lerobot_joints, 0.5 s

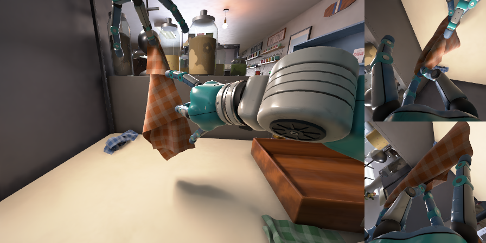R joints 48 25 -56 117 2 -52 -52, 477 63 250, 71 67 -22, -71 67 -24, 0, tips 0 -6 125, 81 0 120, 0 2 126, -75 0 122. L joints 125 59 -101 111 -89 59 -78, 505 131 391, 58 -14 -80, -78 -40 -49, 0, tips 0 -4 121, 76 0 122, 0 -12 126, -75 0 122. Torso joints 526. Base. Head 9 17. Camera 169 14 316, 94 14 -30, 15 -99 0
{"right_j1.pos": 47.8, "right_j2.pos": 24.6, "right_j3.pos": -56.5, "right_j4.pos": 116.5, "right_j5.pos": 2.1, "right_j6.pos": -52.0, "right_j7.pos": -51.7, "right_grip.pos": 0, "right_thumb_x.pos": 0.0, "right_thumb_y.pos": -6.1, "right_thumb_z.pos": 125.1, "right_index_x.pos": 80.5, "right_index_y.pos": 0.0, "right_index_z.pos": 120.3, "right_middle_x.pos": 0.0, "right_middle_y.pos": 2.2, "right_middle_z.pos": 126.2, "right_ring_x.pos": -75.4, "right_ring_y.pos": 0.0, "right_ring_z.pos": 121.5, "left_j1.pos": 125.1, "left_j2.pos": 59.4, "left_j3.pos": -101.0, "left_j4.pos": 111.5, "left_j5.pos": -89.4, "left_j6.pos": 58.5, "left_j7.pos": -78.4, "left_grip.pos": 0, "left_thumb_x.pos": 0.0, "left_thumb_y.pos": -4.5, "left_thumb_z.pos": 121.3, "left_index_x.pos": 75.7, "left_index_y.pos": 0.0, "left_index_z.pos": 121.8, "left_middle_x.pos": 0.0, "left_middle_y.pos": -12.1, "left_middle_z.pos": 125.7, "left_ring_x.pos": -75.0, "left_ring_y.pos": 0.0, "left_ring_z.pos": 121.7, "t1.pos": 526.4, "forward.pos": 0.0, "left.pos": 0.0, "turn_left.pos": 0.0, "pan.pos": 8.6, "tilt.pos": 17.1}

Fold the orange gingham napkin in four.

{"right_j1.pos": 57.7, "right_j2.pos": 32.3, "right_j3.pos": -54.5, "right_j4.pos": 121.1, "right_j5.pos": 23.9, "right_j6.pos": -62.5, "right_j7.pos": -54.0, "right_grip.pos": 0, "right_thumb_x.pos": 0.0, "right_thumb_y.pos": 13.0, "right_thumb_z.pos": 113.4, "right_index_x.pos": 84.2, "right_index_y.pos": 0.0, "right_index_z.pos": 118.2, "right_middle_x.pos": 0.0, "right_middle_y.pos": -24.7, "right_middle_z.pos": 109.5, "right_ring_x.pos": -75.1, "right_ring_y.pos": 0.0, "right_ring_z.pos": 121.7, "left_j1.pos": 121.1, "left_j2.pos": 65.3, "left_j3.pos": -99.9, "left_j4.pos": 114.8, "left_j5.pos": -91.1, "left_j6.pos": 51.0, "left_j7.pos": -78.9, "left_grip.pos": 0, "left_thumb_x.pos": 0.0, "left_thumb_y.pos": -15.2, "left_thumb_z.pos": 113.9, "left_index_x.pos": 75.4, "left_index_y.pos": 0.0, "left_index_z.pos": 121.9, "left_middle_x.pos": 0.0, "left_middle_y.pos": 14.0, "left_middle_z.pos": 109.2, "left_ring_x.pos": -74.8, "left_ring_y.pos": 0.0, "left_ring_z.pos": 121.8, "t1.pos": 526.4, "forward.pos": 0.0, "left.pos": 0.0, "turn_left.pos": 0.0, "pan.pos": 8.6, "tilt.pos": 17.2}
